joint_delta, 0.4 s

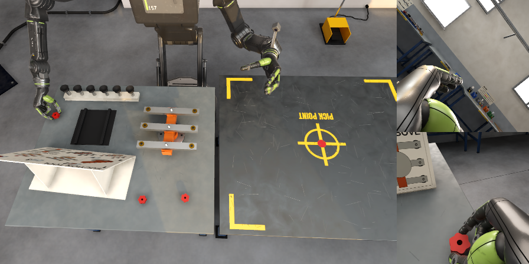R joints 17 82 -59 77 19 6 116, 438 -548 20, 35 45 -82, 80 -60 1, 16, tips 15 25 124, 15 68 126, 7 43 68, -10 40 60, -21 39 55. L joints -7 23 35 120 90 -37 38, 455 354 342, 61 -78 13, -76 -62 -17, 96, tips 15 12 123, 21 -106 124, 4 -106 125, -13 -107 122, -28 -104 102. Torso joints 415. Base. Camera 989 200 965, -45 -4 -89, -5 100 -3

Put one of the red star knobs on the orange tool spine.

R551539454540472492549485t500509499i501491498m500500497r500501497l500501498
